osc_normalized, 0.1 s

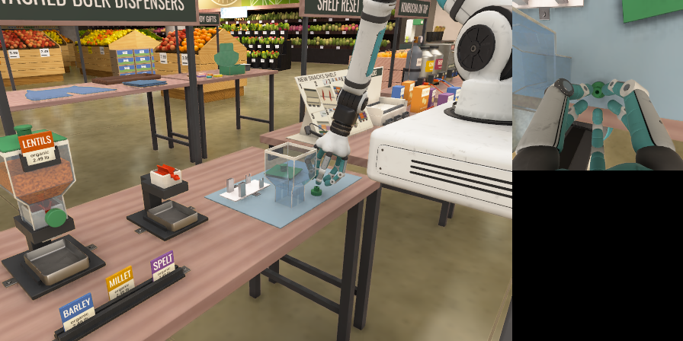R 517 -185 54, 22 21 -95, -70 -65 -30, 34, tips 0 -25 147, 24 -8 146, 15 20 146, -15 20 146, -24 -8 147. Base. Camera -86 694 480, 66 -66 -36, -71 -71 -1

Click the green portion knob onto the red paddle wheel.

[0.000, 0.006, -0.005, 0.000, 0.000, 0.000, 0.56, 0.000, 0.000, 0.000, 0.000, 0.000, 0.000, 0.000, 0.000, 0.000, 0.000, 0.000, 0.000, 0.000, 0.000, 0.000, 0.000, 0.000, 0.000]
